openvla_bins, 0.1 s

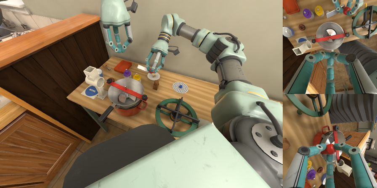R 60 -134 549, -35 91 21, -83 -19 -53, 22, tips 0 -20 146, 17 10 146, -16 9 147. L -83 -178 396, -1 62 79, 98 15 -11, 0, tips 0 8 144, 6 -2 144, -6 -2 143. Base. Head -24 52. Camera 599, 0 -61 -79

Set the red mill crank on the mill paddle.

122 134 124 114 130 132 13 128 128 128 128 128 128 128 128 128 128 128 128 128 128 128 0 128 130 129 130 127 129 126 127 129 128 128 128 128 128
